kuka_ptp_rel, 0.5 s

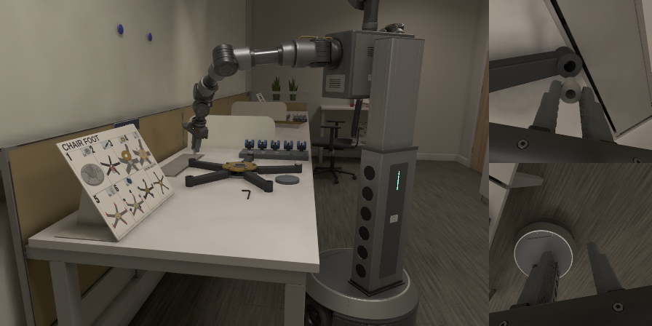R joints 121 40 -117 123 -73 16 -16, 451 -279 334, 1 0 -100, 10 -100 0, 38. L joints 84 72 -120 75 -39 1 21, 480 658 94, 27 7 -96, 93 23 28, 23. Torso joints 795. Base. Camera -1134 1202 429, 87 -44 -24, -45 -89 0

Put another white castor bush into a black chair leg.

R: PTP_REL {A1 0.05, A2 -0.04, A3 0.05, A4 0.15, A5 -0.01, A6 0.00, A7 0.18}
L: PTP_REL {A1 -0.44, A2 0.44, A3 0.26, A4 -0.44, A5 0.69, A6 0.53, A7 -0.40}
L: GRIP(0.0)
